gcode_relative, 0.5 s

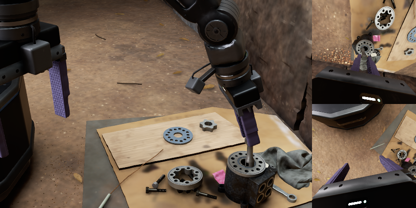R 461 20 299, 0 0 -100, 0 100 0, 110. L 694 366 165, 26 22 -94, -66 75 0, 23. Camera 855 -278 601, -45 74 -50, 85 52 1

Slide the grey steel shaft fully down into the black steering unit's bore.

T2 G91 G1 X5.5 Y-5.4 Z1.6 A0.0 B0.0 C0.0 S27.1
